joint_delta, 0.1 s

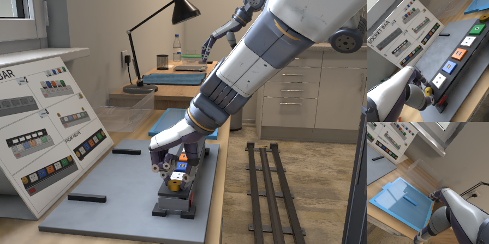R joints -35 23 39 135 46 -75 -8, 309 -411 236, 0 0 -100, 100 0 0, 96, tips 15 -12 123, 21 106 124, 4 106 125, -13 107 122, -28 104 102. L joints 33 64 -90 116 -4 -40 75, 370 233 73, 1 2 -100, -93 36 0, 10, tips 15 -29 124, 15 -63 125, 7 -44 70, -10 -42 62, -22 -41 56. Torso joints 849. Base. Camera 275 823 368, 13 -95 -28, -99 -14 0

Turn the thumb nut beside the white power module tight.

R500500499501499499501500 L500501500499500501500490t497485496i503515495m500500499r500500499l500500500 B500500500
